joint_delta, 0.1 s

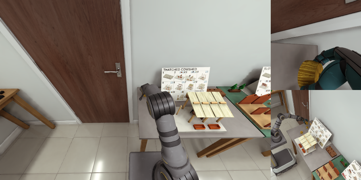R joints -23 37 -18 92 -8 9 -18, 628 55 62, 22 -43 -88, 87 49 -2, 51, tips 13 7 105, 21 71 106, 6 70 105. Torso joints 485. Base. Camera 23 158 663, 74 -2 -68, -2 -100 0

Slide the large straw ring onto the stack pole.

R607375565561526601453485t501514499i499492500m500493499 B500500500
